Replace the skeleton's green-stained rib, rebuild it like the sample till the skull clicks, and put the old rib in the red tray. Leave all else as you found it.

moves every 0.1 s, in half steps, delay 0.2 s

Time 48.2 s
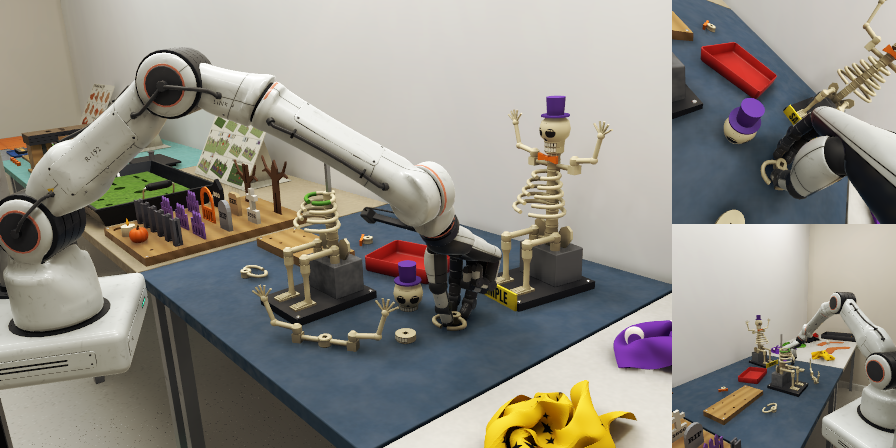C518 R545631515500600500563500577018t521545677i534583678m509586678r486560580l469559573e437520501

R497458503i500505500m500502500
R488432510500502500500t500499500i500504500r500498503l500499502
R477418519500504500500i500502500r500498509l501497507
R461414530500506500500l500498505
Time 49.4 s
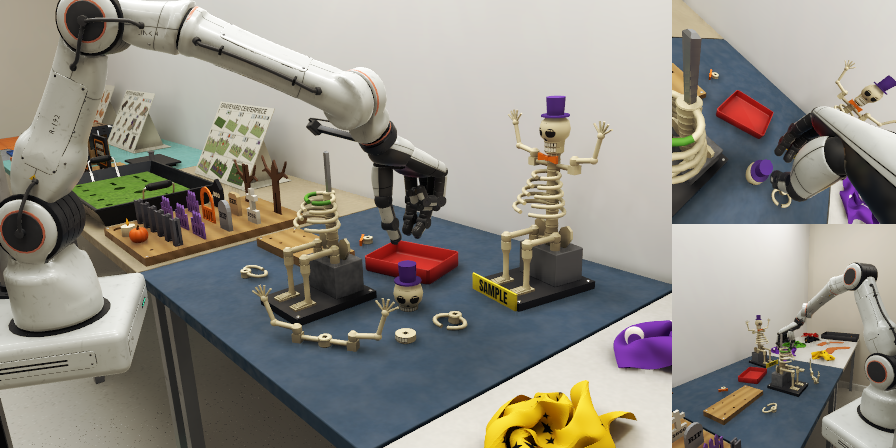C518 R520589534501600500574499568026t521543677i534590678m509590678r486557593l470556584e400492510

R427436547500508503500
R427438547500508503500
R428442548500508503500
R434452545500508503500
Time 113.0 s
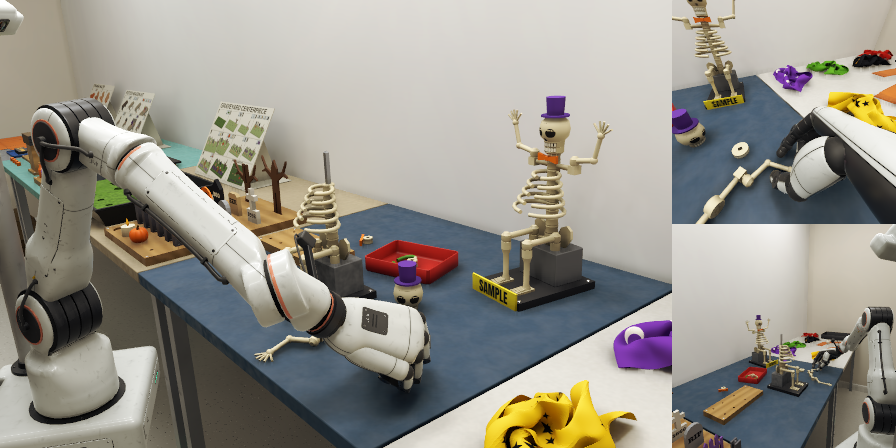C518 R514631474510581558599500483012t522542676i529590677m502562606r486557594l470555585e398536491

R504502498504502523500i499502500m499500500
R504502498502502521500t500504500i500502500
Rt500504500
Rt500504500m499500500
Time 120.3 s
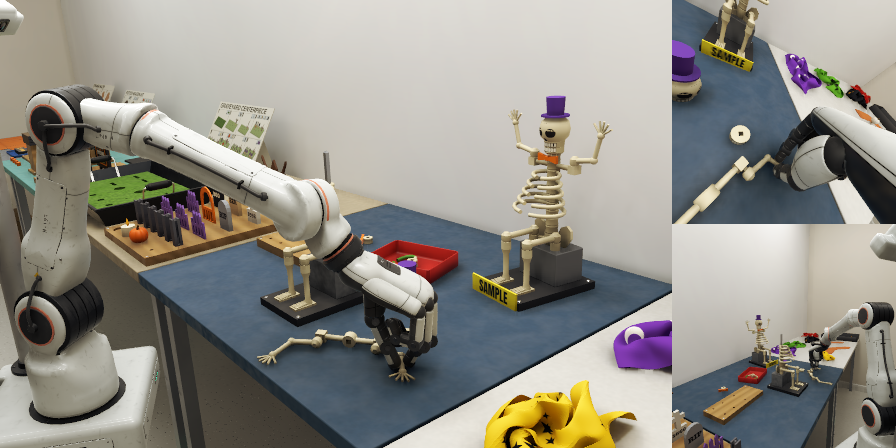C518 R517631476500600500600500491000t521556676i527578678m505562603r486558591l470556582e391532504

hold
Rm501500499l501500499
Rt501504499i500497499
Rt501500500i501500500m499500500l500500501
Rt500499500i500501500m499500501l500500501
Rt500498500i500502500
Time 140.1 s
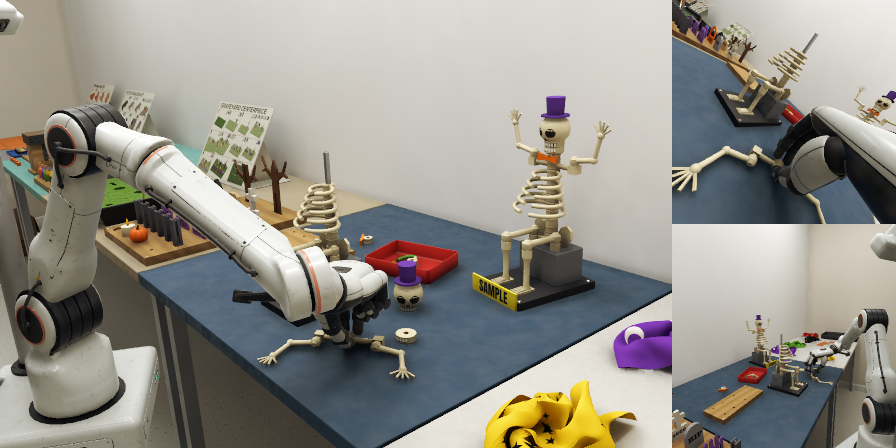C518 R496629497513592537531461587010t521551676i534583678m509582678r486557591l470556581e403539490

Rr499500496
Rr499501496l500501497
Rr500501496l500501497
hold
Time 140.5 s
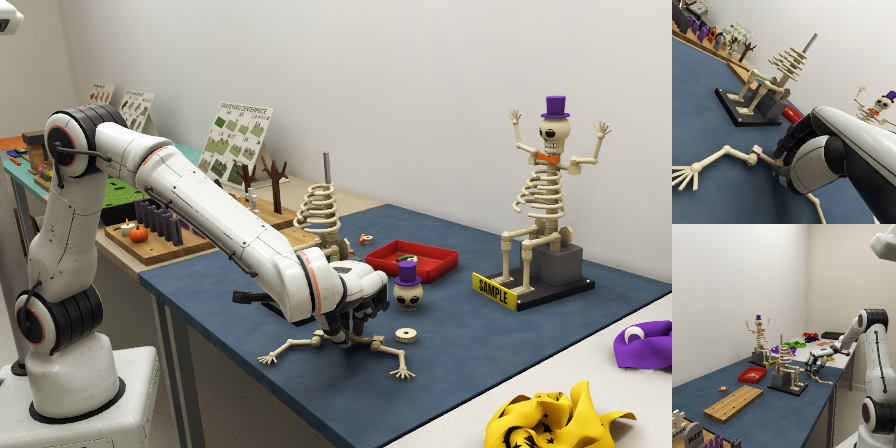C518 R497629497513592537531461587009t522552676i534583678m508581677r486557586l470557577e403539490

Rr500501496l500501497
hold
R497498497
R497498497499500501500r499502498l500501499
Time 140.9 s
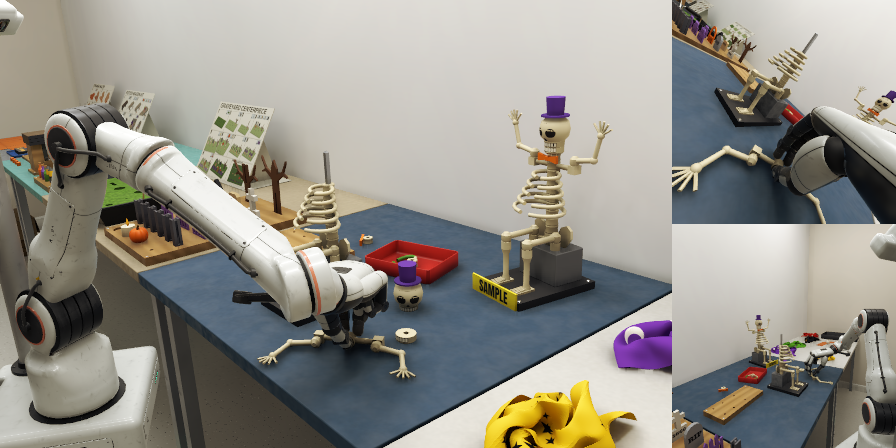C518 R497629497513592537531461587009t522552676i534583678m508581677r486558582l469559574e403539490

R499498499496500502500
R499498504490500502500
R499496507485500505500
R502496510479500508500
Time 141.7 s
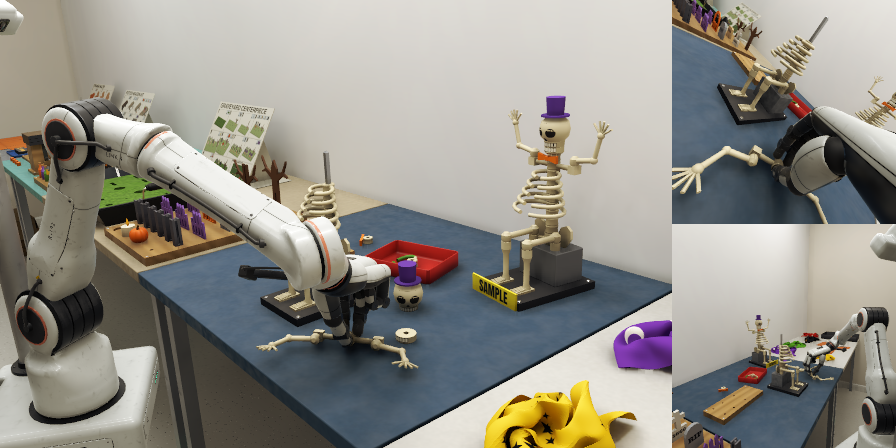C518 R497628498506598519533480592008t521552676i534583678m509580677r486561580l469560573e400536496

R503498508479500505500
R502498507483500503500
R500498506489500503500
Rt501503499i499497499m499498499
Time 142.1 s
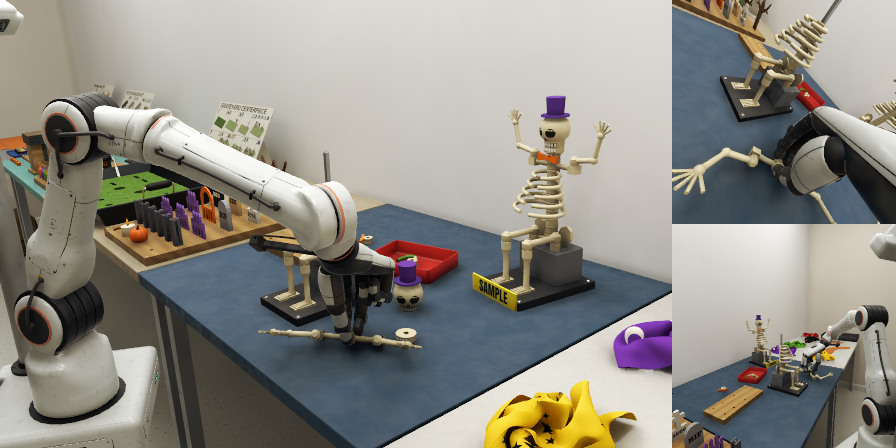C518 R497628499500600500534500594006t521554675i534581677m509581677r486561580l469560573e398535500

hold
R499498499
Rm500498500
hold
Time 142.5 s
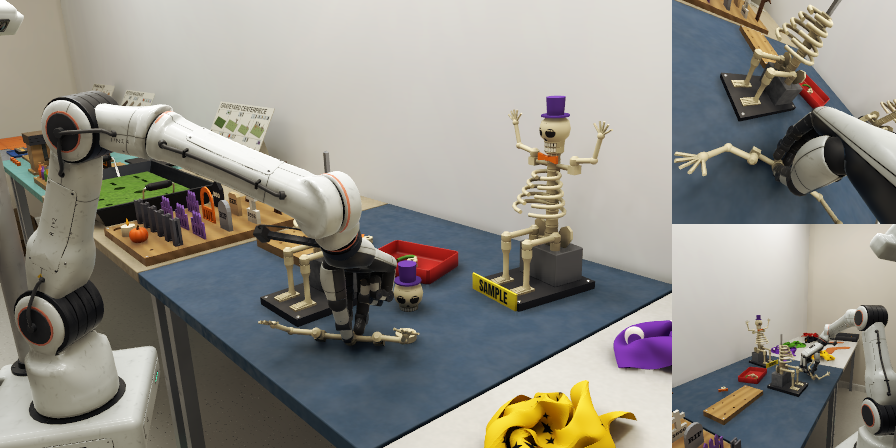C518 R497628499499600498534502594005t521554675i533580677m509581677r486561580l469560573e398535500

hold
R500500503493500502500t500502500i500499500r500500501l501499501
R500500506486500503500r500500502
R500500508480498506500m500499499r500499502l501499502
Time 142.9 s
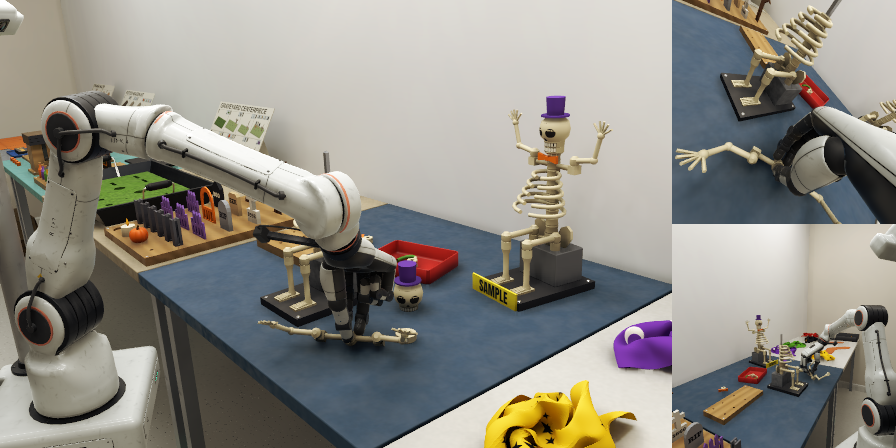C518 R497628499499600497534504594005t521554675i533580677m509580678r486561580l469560573e398535501

R502502510478498507500i500498500r500499502l501499502
R502502513475500507500
R503502511475500507500m500498500
R502502510478500507500
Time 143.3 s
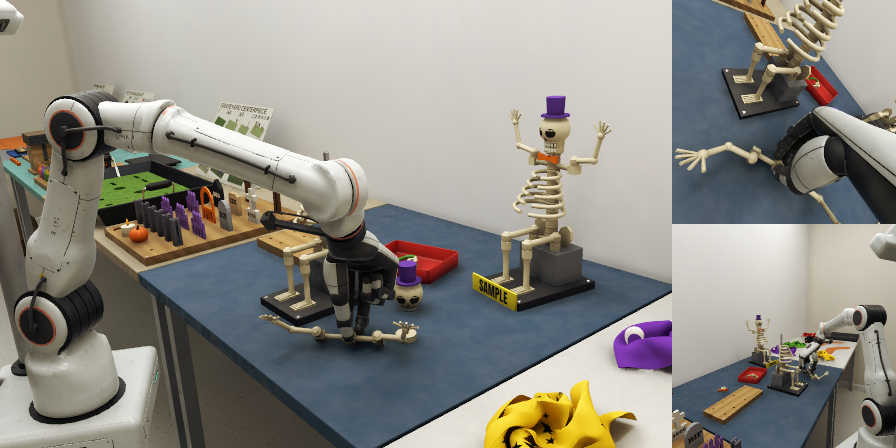C518 R498628500493598480533521592005t521554676i534580677m509581677r486560583l469558575e398534504

R502500510482500505500t500504499i499498499m500497499
R502500507489500500500r500501499l500500499
R502498507494500500500t500505499i499498499m500497498r500501498l500501498
R500498506r499501497
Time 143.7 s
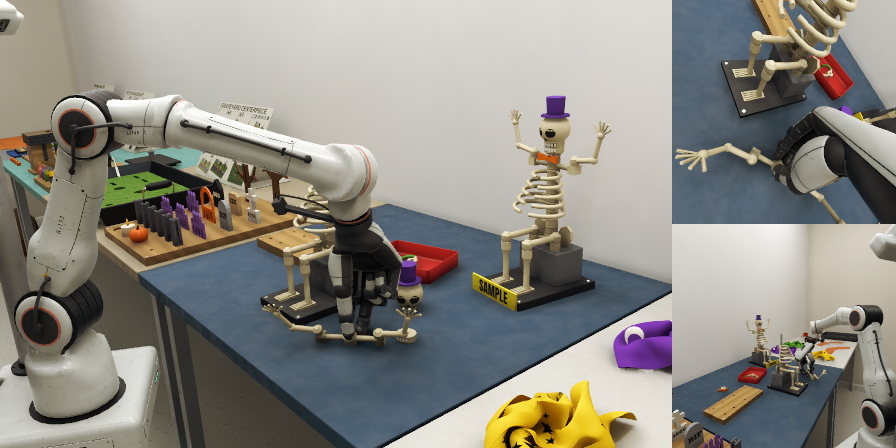C518 R498629502489594467532535588004t521554676i533579677m509580678r486560583l469558575e399535507

R500498506504500498500
R499498504508500497500m500496499l500500499
R499498501508500497500r500501499
R499498501508500497500
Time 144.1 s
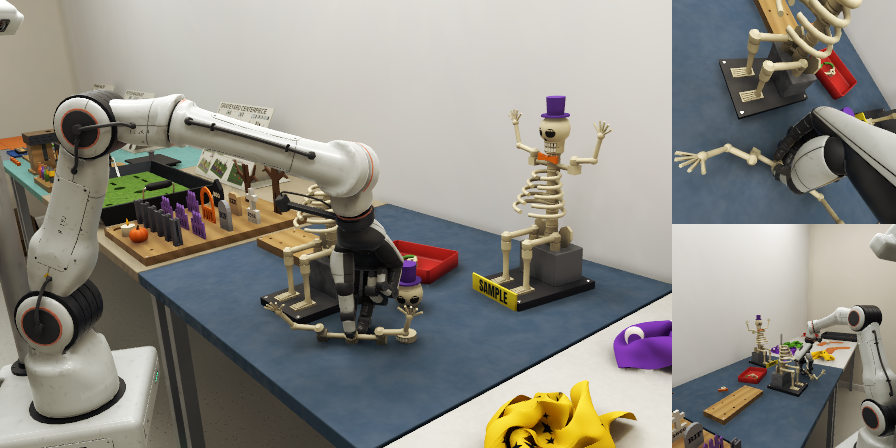C518 R499629503490594468532534588004t521554676i533579677m509581678r485560580l469559573e399535507

R499498501508500497500
R499498501508500497500
R499500501
R499500501504500498500
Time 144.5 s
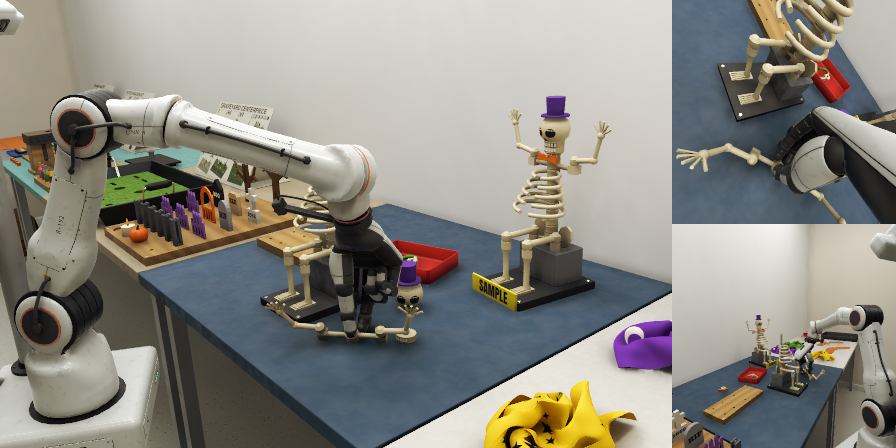C518 R499628504492596473533528590004t521554676i533579677m509580678r486561580l468559572e399534506

R499500501504500498500i500498500m500495498
R497500500503500500500t501506498m500495497
Rt501507498i500497500m499494497
Rt501508498i500497499
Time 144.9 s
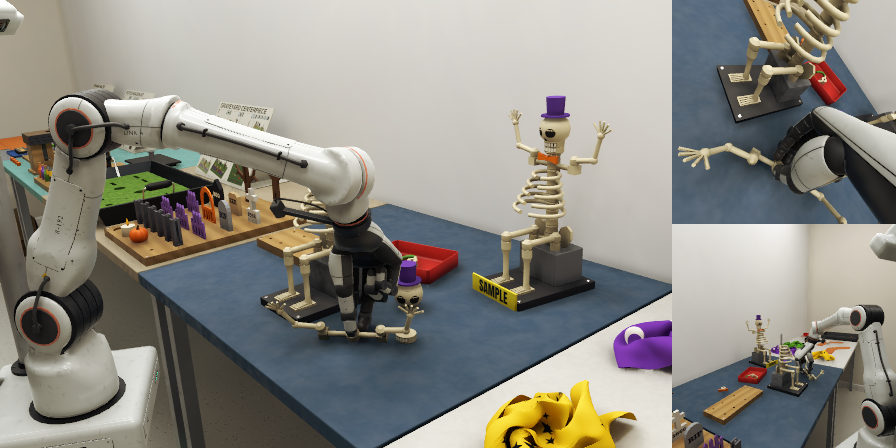C518 R499628504493597476533525591004t521554676i533579677m509580678r486561580l468559572e399534506

hold
R500500500t501508498m500493497
Rm500492496
Rt499500500i500503500m500503500l502500500
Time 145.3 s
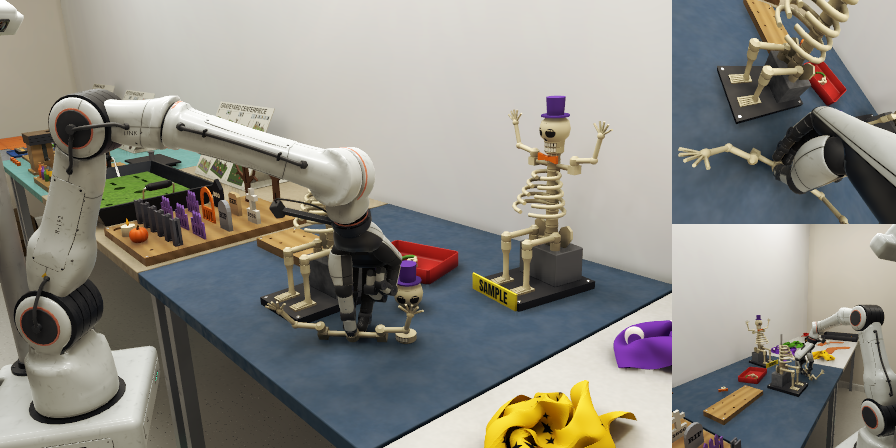C518 R499628504493597477533524591002t521555676i533577677m509580678r486561580l468559572e399534506

Rt499500500m500503500
hold
Ri499503500m501503500
Rt501500500i500503500
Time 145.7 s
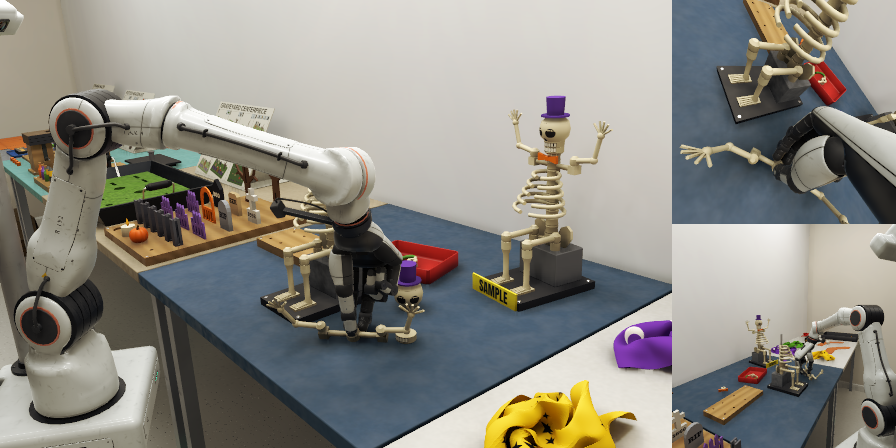C518 R499628504493597477533524591005t520555676i533580677m509583679r486561580l469559572e399534506

Rm500503500
Ri501502500m500503500
Ri501503500
Rm500503500
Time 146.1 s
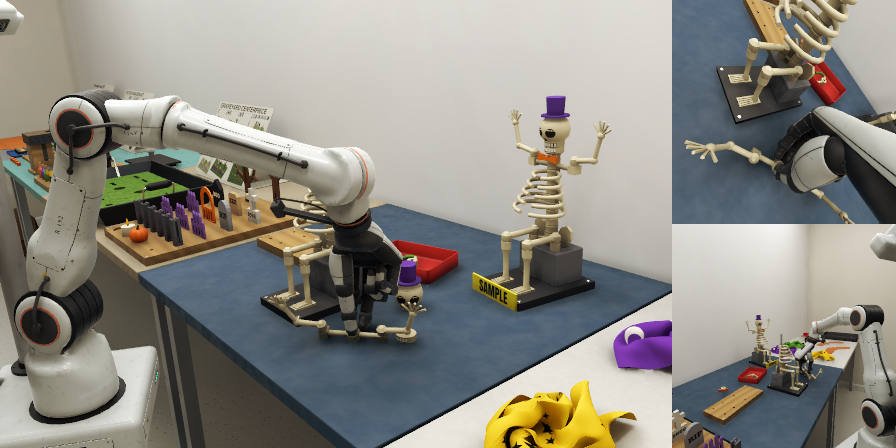C518 R499628504493597477533524591007t521556676i533583677m509586678r486561580l469559572e399534506

Ri500503500m500503500
Rt500499500i500503500
Rm500503500
Ri501503500m500503500
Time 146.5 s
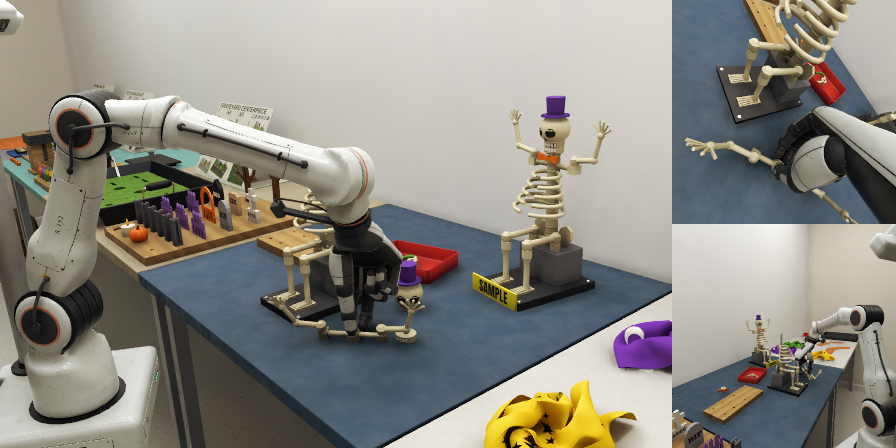C518 R499628504493597477533524591011t521556675i534587677m510590678r486561580l469559572e399534506

hold
Ri501503500
hold
R499500501i500503500
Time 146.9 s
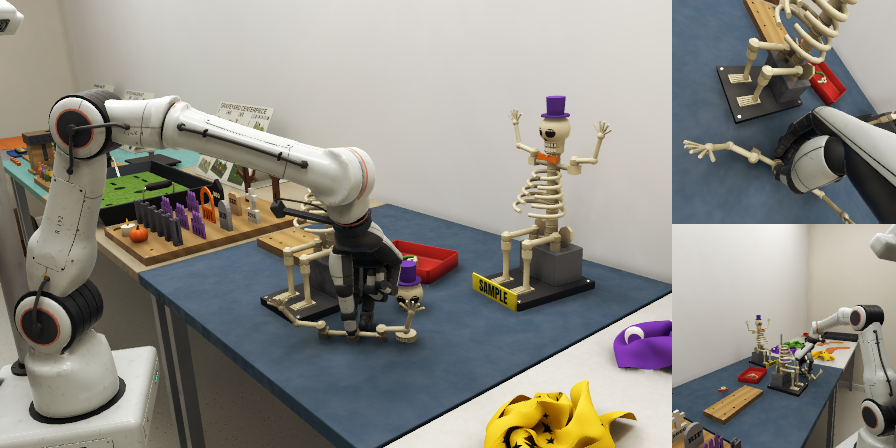C518 R499628504493597477533524591015t521555675i535590677m510593678r486561580l469559572e399534506

R499500504
R500500506i500502500
R500500506
R500502506
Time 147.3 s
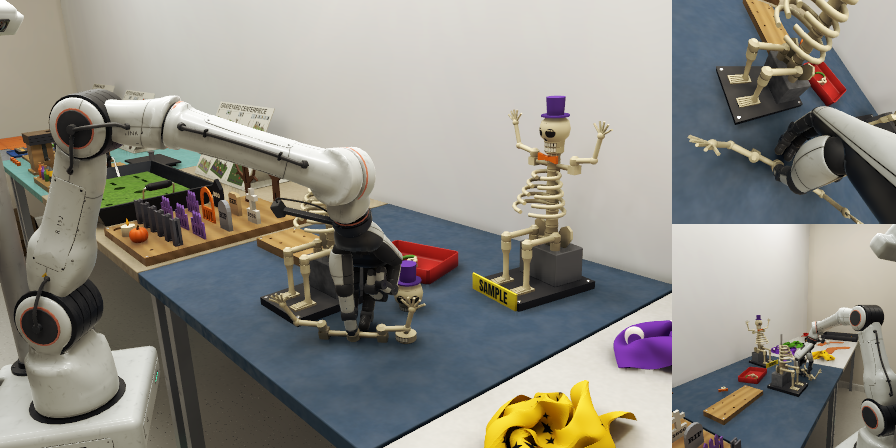C518 R499628505493597477533525591016t521555675i535593677m510593678r486561580l469559572e399534506

R500502506
R499504504
R499504504
hold
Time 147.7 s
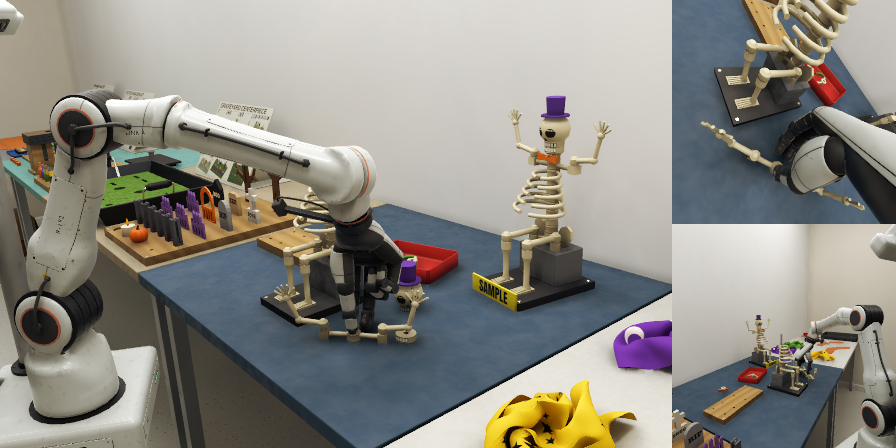C518 R499628506493597476533525591018t520554676i535593677m510593678r486561580l469559572e399534506

hold
hold
R497498500
R499492499
R500484500
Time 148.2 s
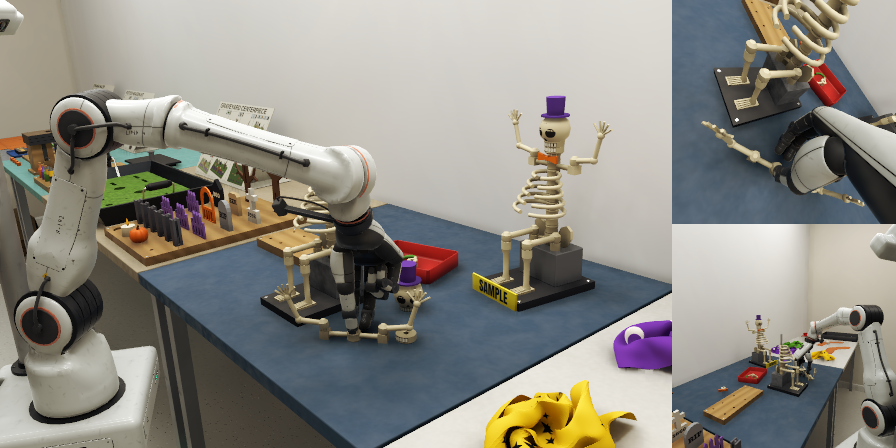C518 R499628507493597476533525591018t520554676i535593677m510593678r486561580l469559572e399534506

R500476500503500500500i499500500m499500500
R498474496508496497500
R495474490517494494500i498499500m499501499
R495476487521494495500i498498500m499501499
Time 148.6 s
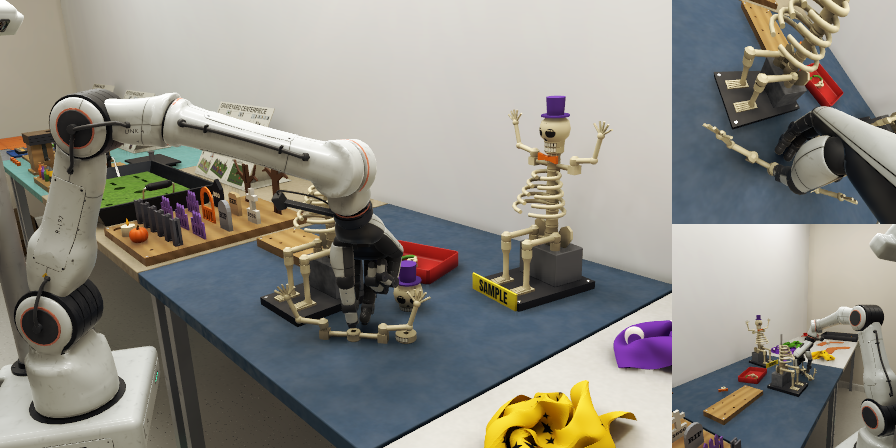C518 R500624506494598479532522592017t521555676i534593677m509593679r486561580l469559572e398534506

R495478487523494496500
R495480487521494495500i498499500m499500500
R494480489520494496500m499500500
R497488494511496500500m499500500
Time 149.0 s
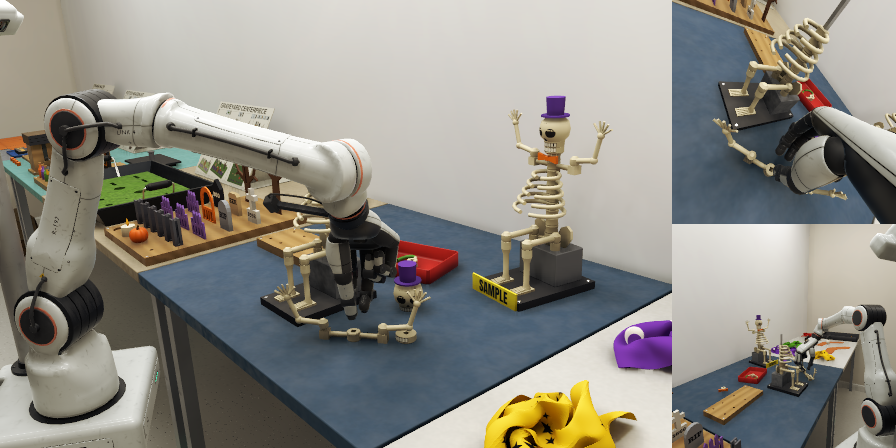C518 R499619505499600495528505596017t521555676i532591677m508594678r486561580l469559572e398534503

Ri499501500m499500500
Rm499500500
R499498499500500500500
hold
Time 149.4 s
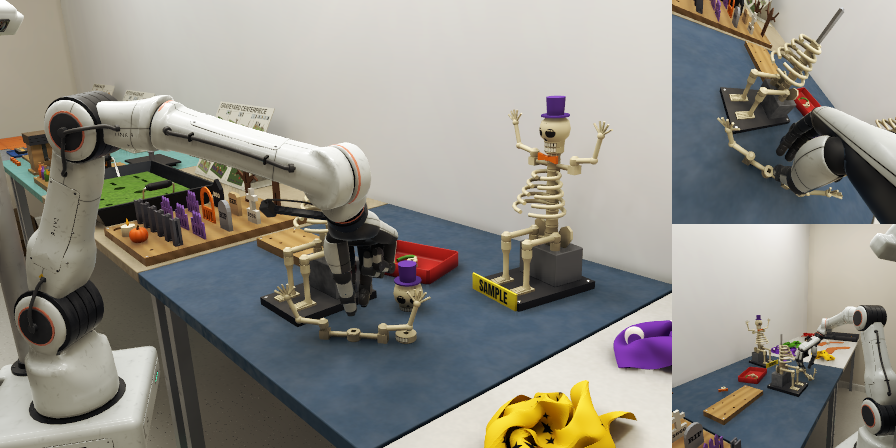C518 R499618504500600500526500597017t521555675i530592677m506593678r486561580l469559572e399535501

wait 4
R497500500
hold
hold
hold
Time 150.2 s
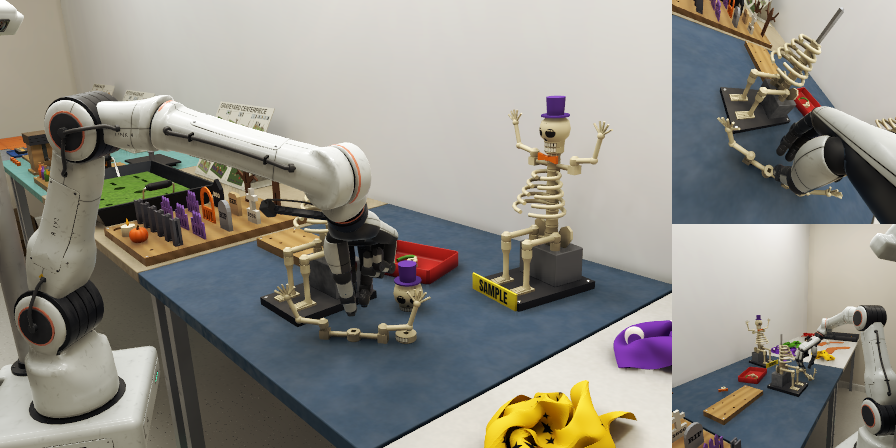C518 R499618504500600500526500597017t521555675i530592677m506593678r486561580l469559572e399535501

Rt501484501i503502501m503501500r500496514l501497512
hold
hold
hold
hold
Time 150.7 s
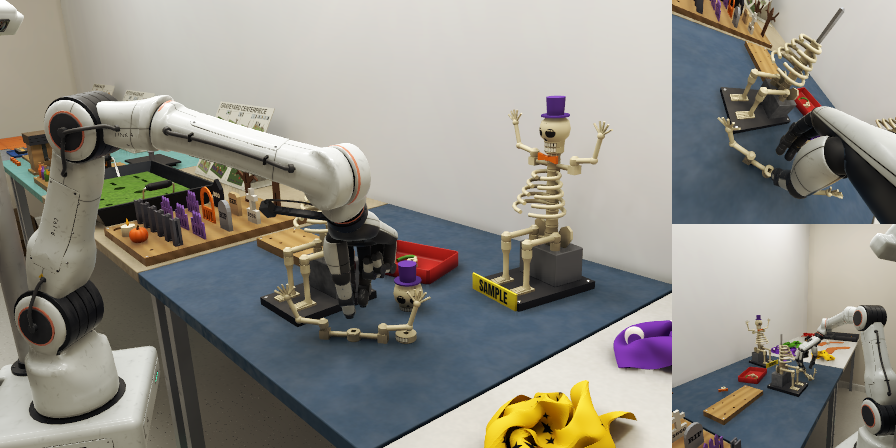C518 R499618504500600500526500597032t521541676i533594678m509594678r486557592l470556583e399535501

hold
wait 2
R497508500
R497526497
R497540497
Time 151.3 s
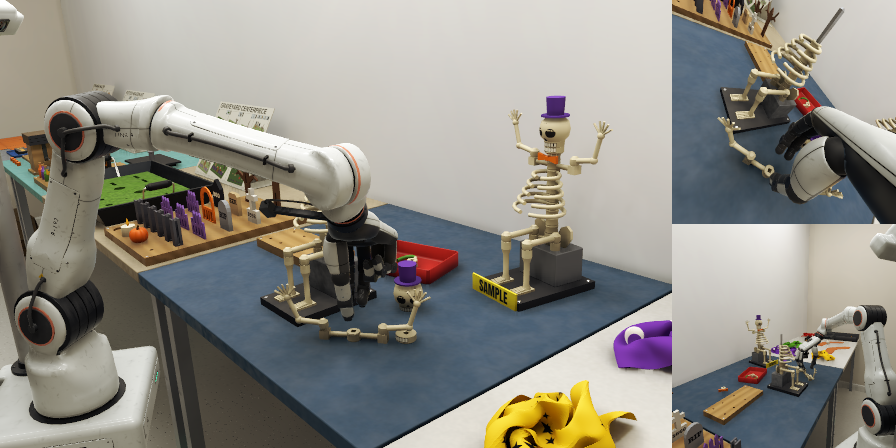C518 R499619504500600500526500597034t521539676i533594678m509594678r486557594l470556584e399535501

R499546499
R499542501
R497534500
R497520500
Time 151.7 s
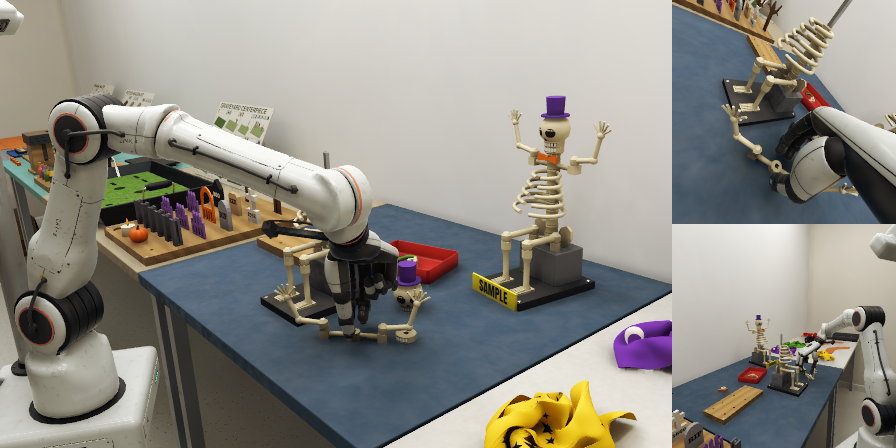C518 R499628504500600500526500597034t521539676i533594678m509594678r486557594l470556584e401536501

hold
R497502500
hold
hold
Rt500505500i500495500m500495500
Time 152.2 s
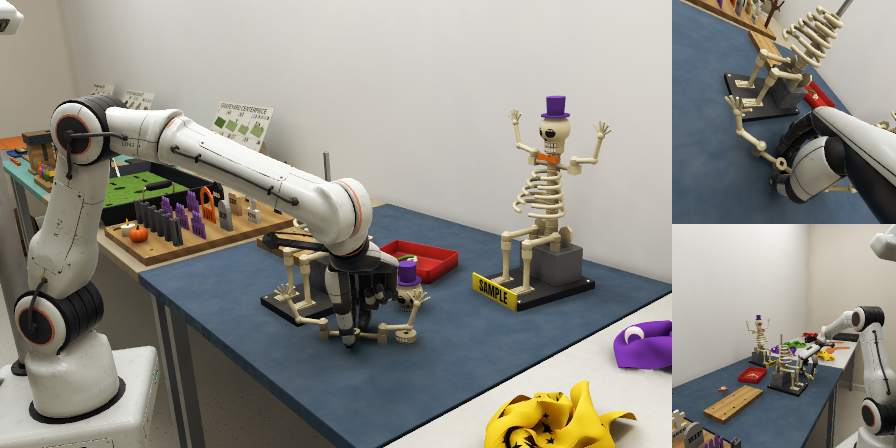C518 R499631504500600500526500597034t522539676i533594678m509594678r486557594l470556584e401536500

R497500500t500511500i500490500m500489500
Rt500512500i500489500m500489500
Rt500508500m500494500
Rt500506498i500498499m500498499r500500499l500500499
Rt501513495i499496498m499495497r500500496l500500496
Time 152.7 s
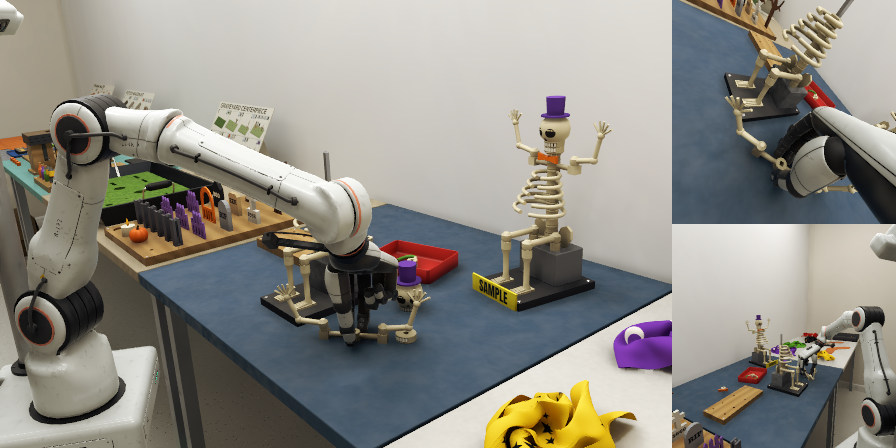C518 R499631504500600500526500597017t521546677i533585678m509585678r486557594l470556584e401536501

Rt502519493i499493497m499492496l501500496
R500500500t502517494r500500496l501501496
Rt501517495i499492498m500491497r500500496l501501496
Rm500491496r500501496
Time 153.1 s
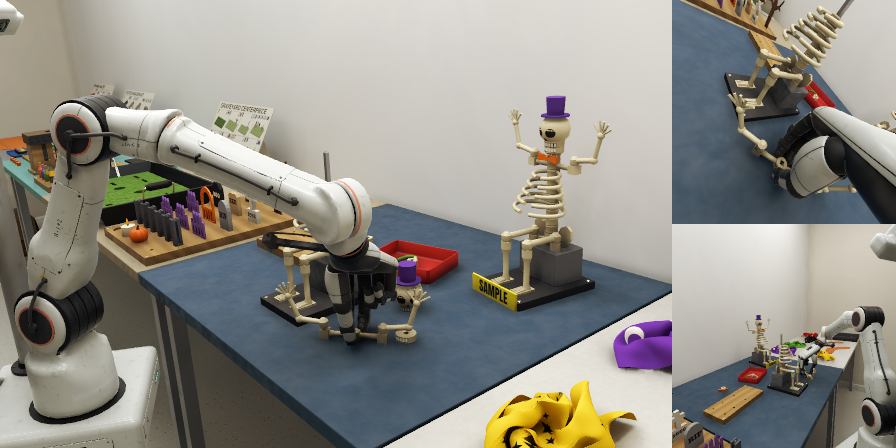C518 R499631504500600500526500597014t522549676i534584677m508585677r486557589l470556580e401536500

R497496500r500501496l500501497
R497482500i498492497r500501496l500501497
R499464501
R499440501500504500500r500501496l500501497
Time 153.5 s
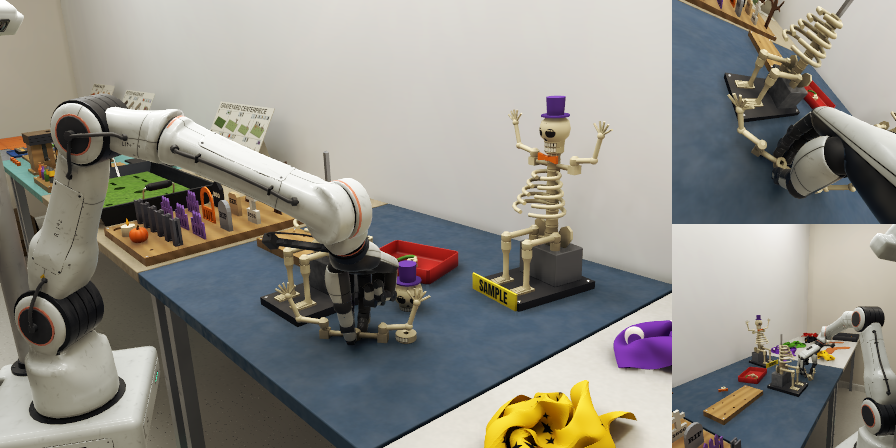C518 R499630504500600500526500597014t522549676i534584678m509585677r486558585l470558576e401536501

R499422501500506500500
R499406504500512500500
R499400510500518500500r499502498l500501499
R498396517500520500500
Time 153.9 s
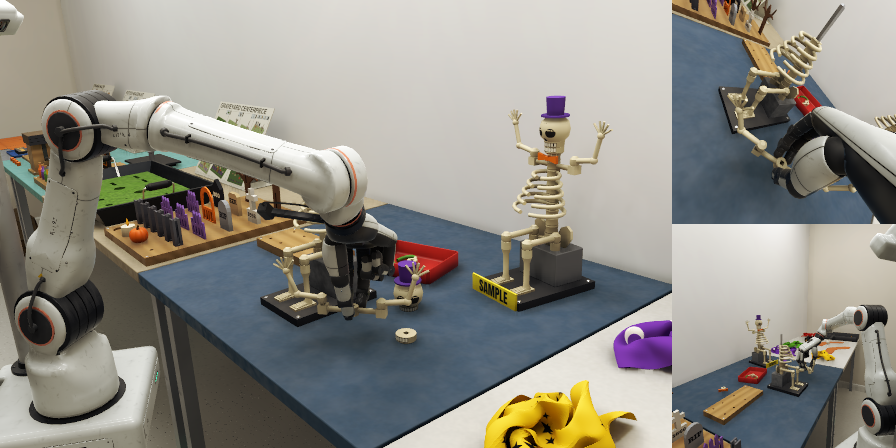C518 R499611505500600500533500594014t522549676i533584677m509585677r486559581l469559573e396534502

R495398523500520500500
R494400527499520501500
R494402530500520500500
R493404537500520500500
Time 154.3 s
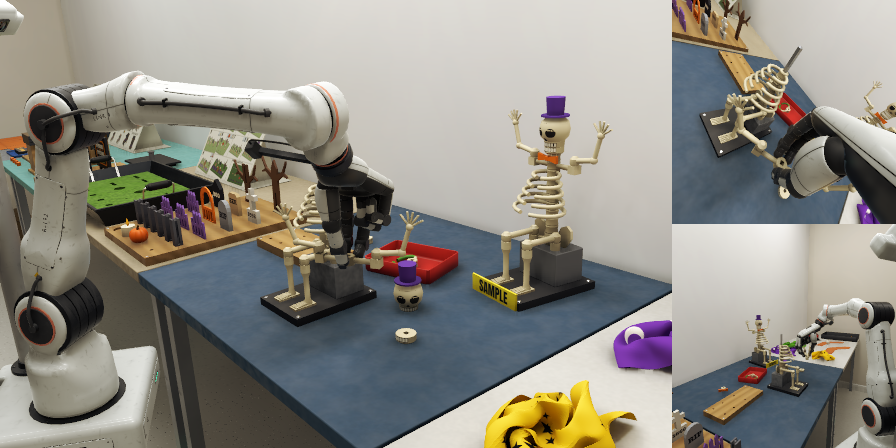C518 R498591509500600500545500589014t522549676i533584677m509585677r486560580l469560573e388531505

R490406543499520499500
R491408551499520499500
R491412554501520499500
R490418561501520499500
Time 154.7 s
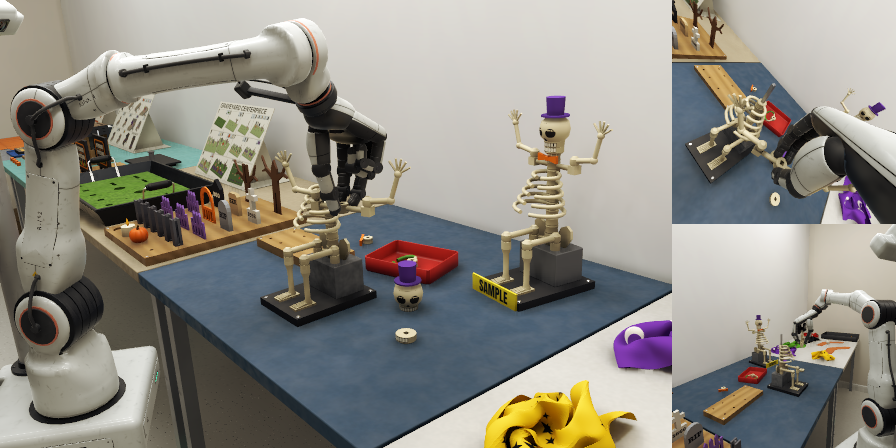C518 R496568520500600499560501580014t522549676i533584677m509585677r486560580l469560573e382530508

R487422567501520499500
R486430574500520500500
R485438581501520499500
R483454586500520497500
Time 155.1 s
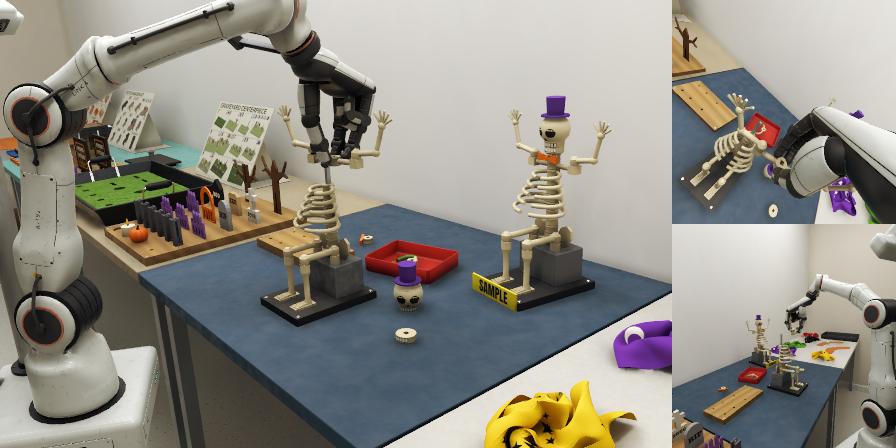C518 R494554533499600500571501570014t522549676i533584677m509585677r486560580l469560573e379529511

R483474583500518497500
R487502567501512499500
R492526541501506499500
R496532519
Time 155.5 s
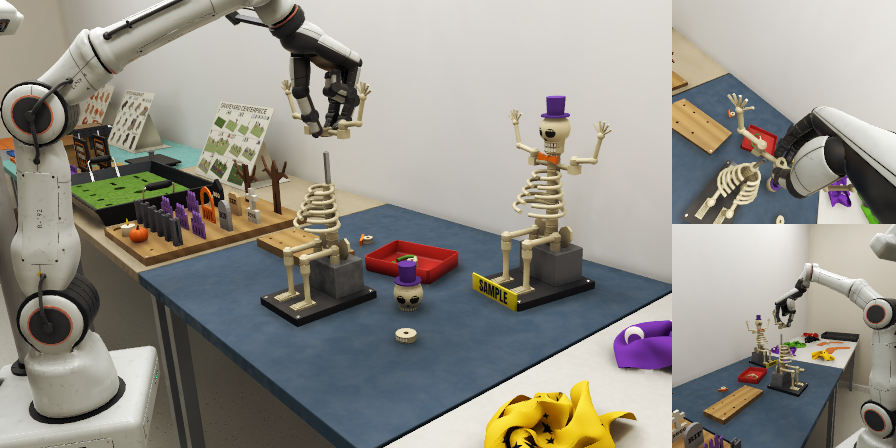C518 R490549552500600499580501560014t522549676i533584677m509585677r486560580l469560573e376529513

R497524506
R497510497
hold
hold
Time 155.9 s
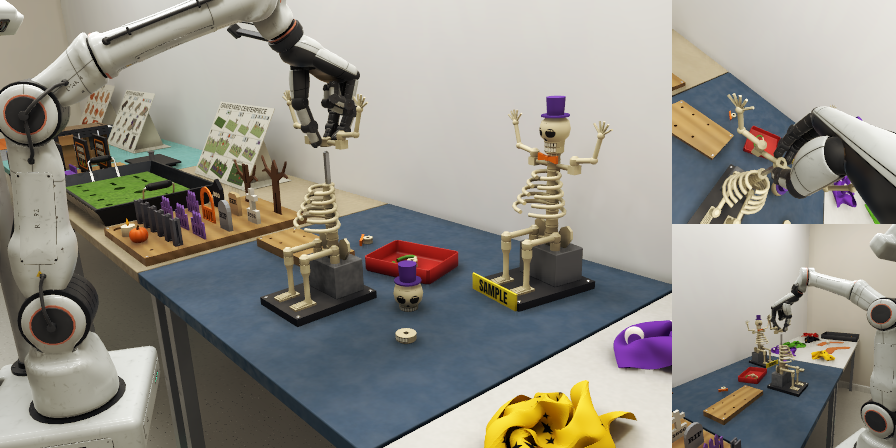C518 R490553554500600499580500560014t522549676i533584677m509585677r486560580l469560573e373529512

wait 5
R500498497
hold
hold
hold
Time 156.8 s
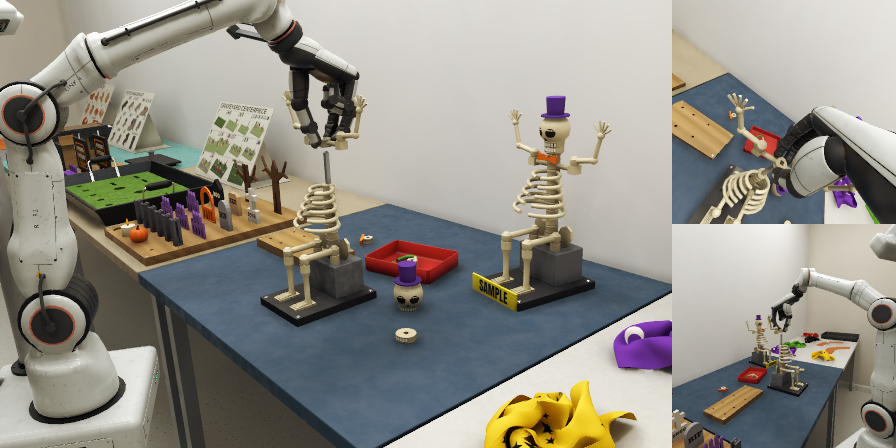C518 R490553554500600500580500560014t522549676i533584677m509585677r486560580l469560573e373529512

R499502499
R499504499503500500500
R499506499
R499508499
R499508499
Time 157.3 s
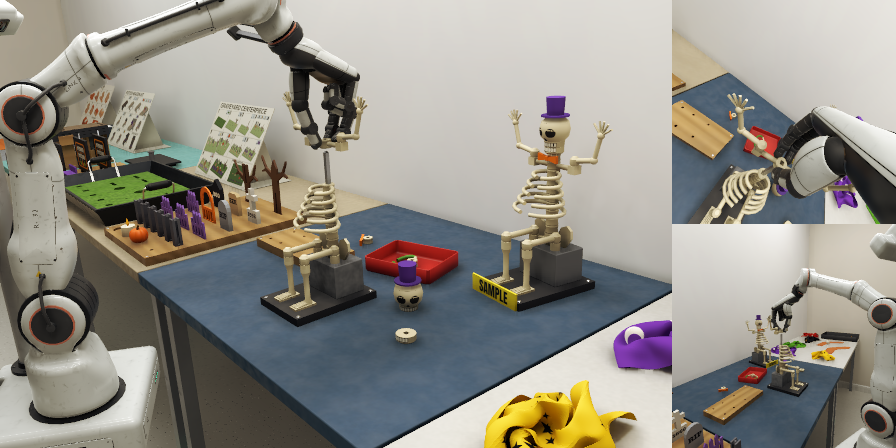C518 R490554554500600501580500560014t522549676i533584677m509585677r486560580l469560573e372529512

R497510497
R497510497
R499508499
R499506499
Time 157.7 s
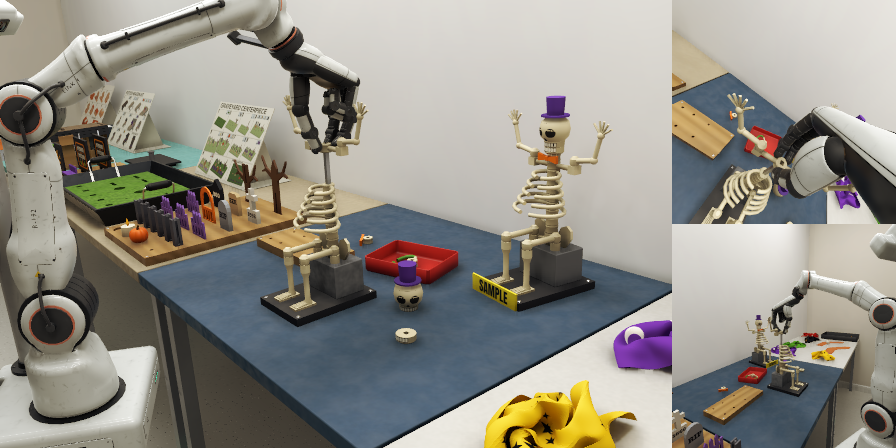C518 R490557554500600501580499560014t522549676i533584677m509585677r486560580l469560573e371529512

hold
hold
hold
R499518499
